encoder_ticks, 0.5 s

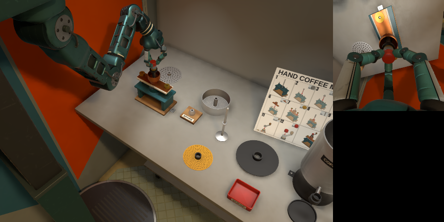R joints -20 23 100 -36 -101 -129, 509 91 1003, -1 0 -100, -71 70 1, 20, tips 0 -19 151, 16 9 152, -16 9 152. Torso joints 789. Base. Camera -157 -611 1774, 48 45 -75, 67 -74 -2
1817,2309,3181,1637,902,576,20,0,-19,151,16,9,152,-16,9,152,789,0,0,2048

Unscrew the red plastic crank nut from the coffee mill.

1853,2263,3258,1810,1021,309,20,0,10,134,-20,-11,122,20,-11,122,790,0,0,2048
